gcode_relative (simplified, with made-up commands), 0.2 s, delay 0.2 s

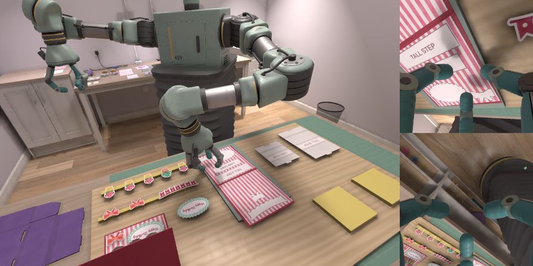R 420 -300 248, 0 0 -100, -87 50 0, 44, tips 0 -30 133, 26 15 132, -25 15 132. L 427 194 44, -26 22 -94, 71 -61 -34, 39, tips 0 28 147, 24 -14 147, -24 -14 147. Base. Camera 882 365 459, -78 -34 -53, -36 93 -6

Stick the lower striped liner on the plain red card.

T1 G91 G1 X0.0 Y0.0 Z0.0 A0.0 B0.0 C0.0 S44.4
T2 G91 G1 X-3.8 Y2.9 Z15.9 A0.0 B0.0 C0.0 S39.6
